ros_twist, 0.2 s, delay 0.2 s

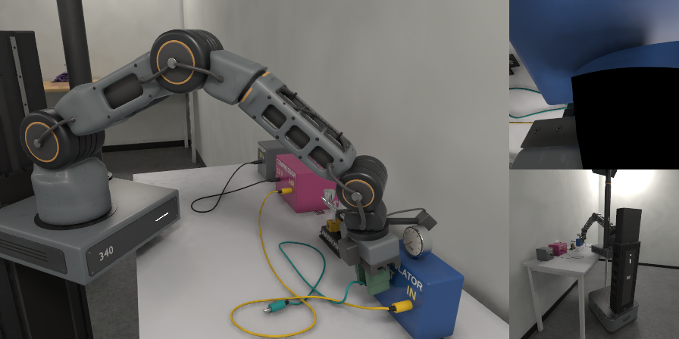R 652 87 61, 16 13 -98, 66 -75 1, 21. Base. Camera 710 -531 469, -39 86 -33, 91 42 0

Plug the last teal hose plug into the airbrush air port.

twist: {linear: {x: -0.052, y: -0.029, z: 0.084}, angular: {x: 0.00, y: 0.00, z: -0.04}}
gripper: {position: 0.021}
cmd_vel: {linear: {x: 0.000, y: 0.000}, angular: {z: 0.00}}
